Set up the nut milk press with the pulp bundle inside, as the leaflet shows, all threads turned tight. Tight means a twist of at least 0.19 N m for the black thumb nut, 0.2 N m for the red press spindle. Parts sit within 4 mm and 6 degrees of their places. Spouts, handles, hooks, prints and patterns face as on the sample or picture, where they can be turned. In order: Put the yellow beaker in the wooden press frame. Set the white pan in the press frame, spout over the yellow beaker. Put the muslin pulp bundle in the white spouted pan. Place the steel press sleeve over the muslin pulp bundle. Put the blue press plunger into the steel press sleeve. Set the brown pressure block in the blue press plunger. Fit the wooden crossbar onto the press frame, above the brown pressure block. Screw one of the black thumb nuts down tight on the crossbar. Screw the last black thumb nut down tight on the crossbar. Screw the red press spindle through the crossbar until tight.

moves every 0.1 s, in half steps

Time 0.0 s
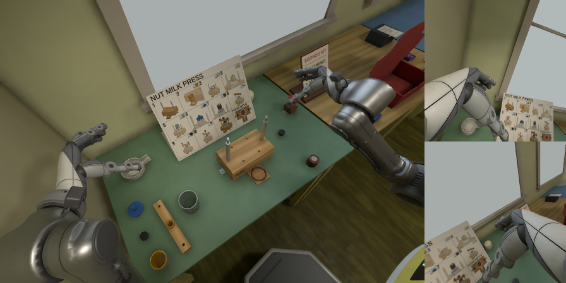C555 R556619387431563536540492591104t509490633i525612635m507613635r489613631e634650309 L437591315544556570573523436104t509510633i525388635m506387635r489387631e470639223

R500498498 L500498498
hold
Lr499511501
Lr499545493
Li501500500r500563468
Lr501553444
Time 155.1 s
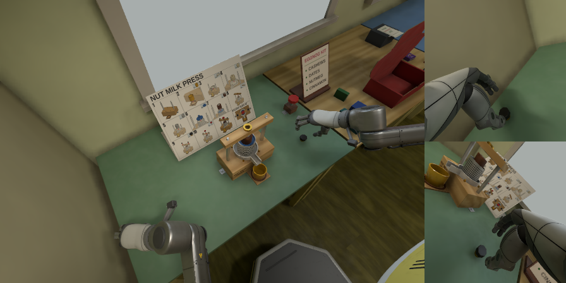C555 R583679384487596525415477547059t513514634i526588635m507589635r489544572e693616334 L422679287476596514597524502059t512487634i526412636m507411636r489457571e490645198

Re488564440
hold
hold
hold
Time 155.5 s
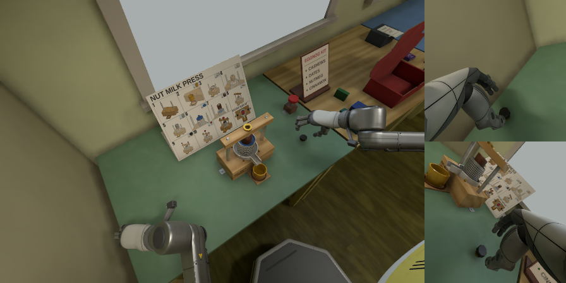C555 R583679384487596525415476547059t513514634i526588635m507589635r489544572e691624326 L421679287476596514597524502059t512487634i526412636m507411636r489457571e490645198

hold
R498506500491500494500t500501500i500499500m500499500
R496514501480500490500t501504500i500496500m500496500
R495516505474500486500t501505500i500495500m500495500
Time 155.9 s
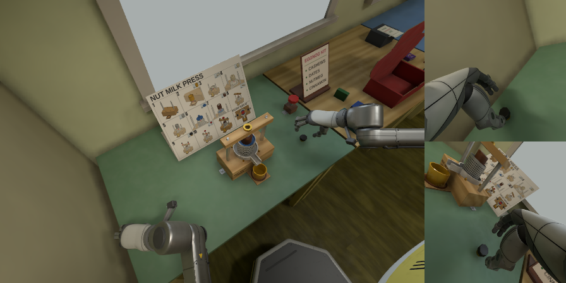C555 R583681384491598519414483548056t513515634i526587635m507587635r489544572e690622331 L422678287476596514597524502059t512487634i526412636m507411636r489457571e490645198

R497518503472500486500t501505500i500495500m500495500
R500520502476500489500t501504500i500495500m500495500
R500522500481500492500t501504500i500496500m500495500
R502524500491500494500i500496500m500495500
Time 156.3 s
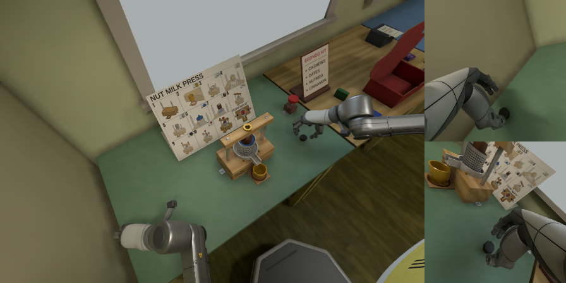C555 R583686384499600502413498550044t514520634i526580635m507581635r489544572e686616341 L421679287476596514597524502059t512487634i526412636m507411636r489457571e490645198

R502526498t501503500i500496500m500495500
R500518498t500503500i500496500m500495500
R500508498t501503500i500496500m500495500
R500502498t501503500i500496500m500495500
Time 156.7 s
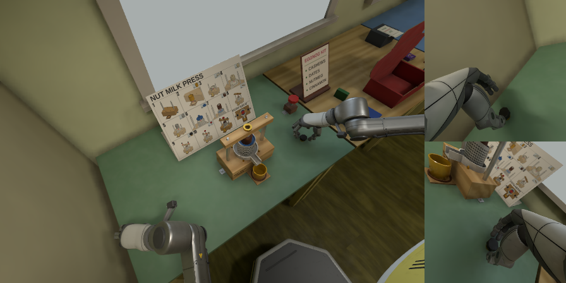C555 R583690384500600500413500550035t514524634i526576635m507574635r489544572e684617341 L422679287476596514597524502059t512487634i526412636m507411636r489457571e490645198

Rt501503500i500496500m500495500
Rt500503500i500496500m500495500
Rt501503500i500496500m500495500
Rt501503500i500496500m500495500
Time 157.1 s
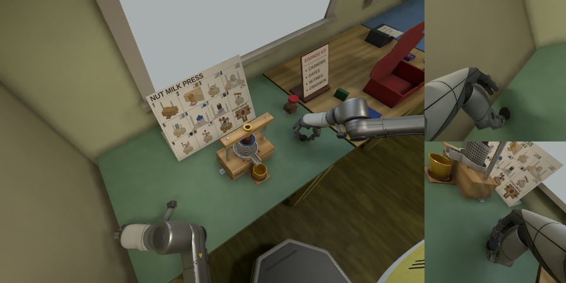C555 R583690384500600500413500550027t515527634i526571635m507569635r489544572e684618340 L421679287476596514597524502059t512487634i526412636m507411636r489457571e490645198

Rt500499500i500496500m500500499
Ri500496500m500501499
Ri500496500m500501500
Rt501506500i500499500m500497500
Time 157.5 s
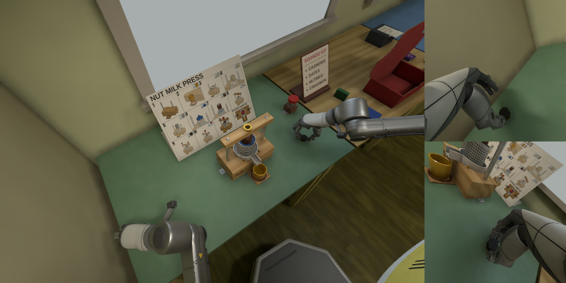C555 R583690384500600500413500550026t514525634i526567635m507569635r489544572e684618340 L421679287476596514597524502059t512487634i526412636m507411636r489457571e490645198

Rt501514497i499497498m500494498r500500497
Rt501515497m500494498
Rt501514497i499494498m500494498r500500497
R500494498t501514496i499492498m499493497r500500497
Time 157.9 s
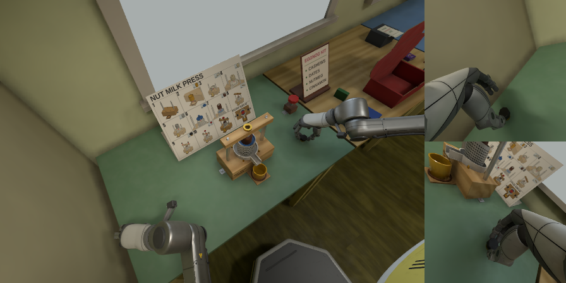C555 R583690384500600500413500550023t515529634i526568635m507567635r489544569e684618340 L422679287476596514597524502059t512487634i526412636m507411636r489457571e490645198

R500478498t501514496r500500497
R496456499500496500500t501515496i498491498m499491497r500500497
R482434496500490500500t501515496r500501497
R465418493500486500500t501515496m500492497r500501497
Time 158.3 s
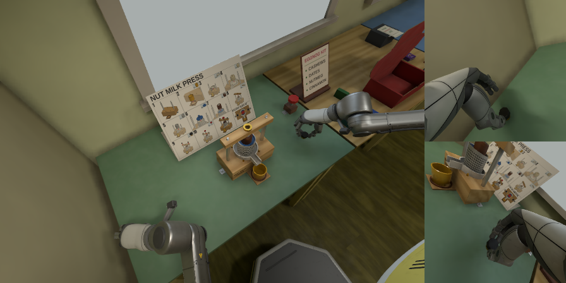C555 R581682384500600501412500547022t515529634i525567635m506566635r489544565e685613344 L422679287476596514597524502059t512487634i526412636m507411636r489457571e490645198

R451410490500482500500t501517496i499491497r500501497
R445408490500480500500t501519495i499490497m500491496r500501497
R441408490500480500500t501521494i499489496m500490496
R439406487500480500500t501523493i498489496m500489495r500501499
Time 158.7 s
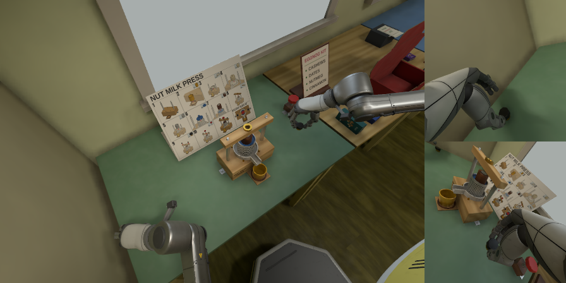C555 R570663382500600501406500534022t515529634i526567635m507566635r489545561e679604354 L421679287476596514597524502059t512487634i526412636m507411636r489457571e490645198

R438408485498480500500t501519495i498491497m500491496r500501499
R435410486498480500500t501521494i498490497m499490496
R432412485500480500500t500516496i499493498m499493497
R430416485500480500500t500516496
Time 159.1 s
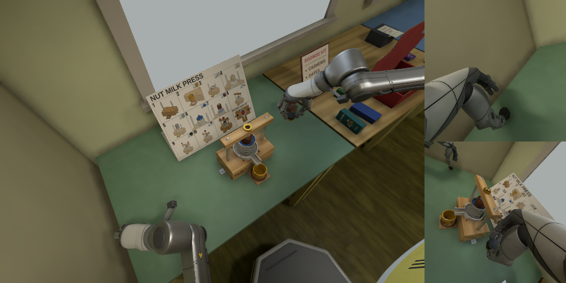C555 R556645380501600501402500520022t515529634i526567635m506566635r489546560e668595364 L421679287476596514597524502059t512487634i526412636m507411636r489457571e490645198

R426420482500480502500t500516496m500493497
R424428482500480502500t500516496i498492497
R424446482500482500500t500516496
R432468484500486500500t500516496
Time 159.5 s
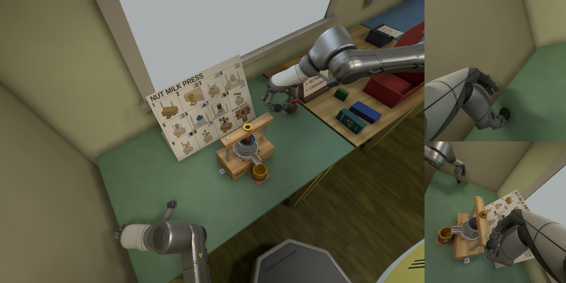C555 R540630376500600501400500506022t515528634i525567635m506566635r489546560e653588371 L421679287476596514597524502059t512487634i526412636m507411636r489457571e490645197

R453500488t500516496
R479524493t500516496
R497524495t500516496
R502510498t500516496
